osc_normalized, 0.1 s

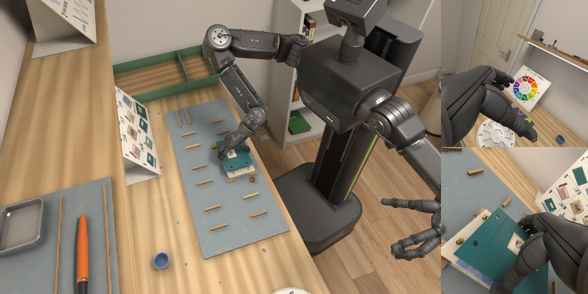R 424 -97 49, 3 -1 -100, 98 -20 3, 81, tips 13 -19 99, 18 96 100, 3 96 102, -10 95 99, -23 87 86. L 397 454 411, 72 -56 -41, -64 -76 -8, 81, tips 13 10 103, 18 -89 104, 3 -90 105, -11 -90 102, -24 -88 86. Base. Camera 762 528 946, -27 -59 -76, -87 49 -7

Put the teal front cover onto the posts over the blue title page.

[0.001, -0.003, 0.002, 0.000, 0.000, 0.000, -1.00, 0.000, 0.000, 0.000, 0.000, 0.000, 0.000, 0.000, 0.000, 0.000, 0.000, 0.000, 0.000, 0.000, 0.000, 0.000, 0.001, 0.002, -0.001, 0.000, 0.000, 0.000, -1.00, 0.000, 0.000, 0.000, 0.000, 0.000, 0.000, 0.000, 0.000, 0.000, 0.000, 0.000, 0.000, 0.000, 0.000, 0.000, 0.000, 0.000, 0.000]
